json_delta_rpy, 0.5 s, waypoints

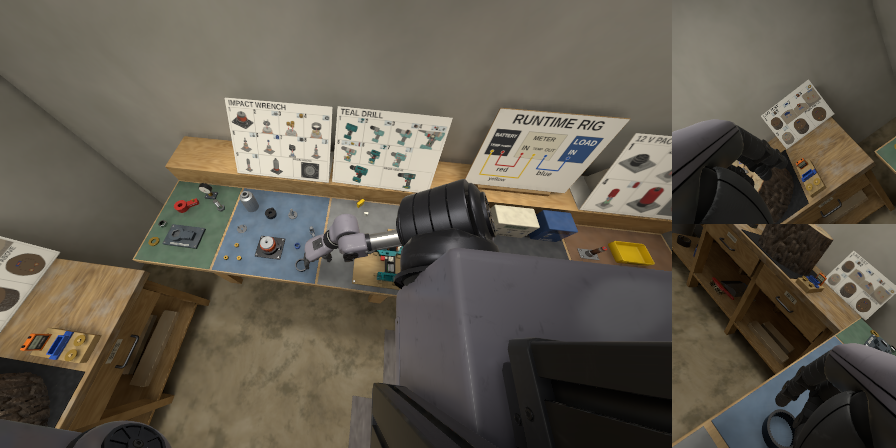R 265 -315 918, -1 2 -100, 94 34 0, 47, tips 15 7 126, 24 90 128, 5 48 104, -11 40 66, -27 38 59. L 621 -50 1498, 0 0 -100, -100 0 0, 96, tips 15 12 123, 26 -105 124, 5 -106 125, -16 -106 122, -40 -102 103. Base. Head -83 62. Camera 168 -63 1723, 6 -46 -89, -99 -12 0

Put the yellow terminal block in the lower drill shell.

{"right": {"position": {"x": 0.4, "y": 0.0, "z": 0.0}, "grip": 0.74, "thumb": {"thumb_x": 0.0, "thumb_y": -18.3, "thumb_z": -3.0}, "index": {"index_x": 1.4, "index_y": 15.1, "index_z": -3.0}, "middle": {"middle_x": 0.0, "middle_y": -4.2, "middle_z": -29.1}, "ring": {"ring_x": -0.1, "ring_y": 0.0, "ring_z": 0.1}, "little": {"little_x": -0.4, "little_y": -0.6, "little_z": -0.5}}, "left": {"position": {"x": 0.0, "y": 0.6, "z": -0.5}}, "base": {"forward": -0.4, "left": 0.1, "turn_left": 0.0}}
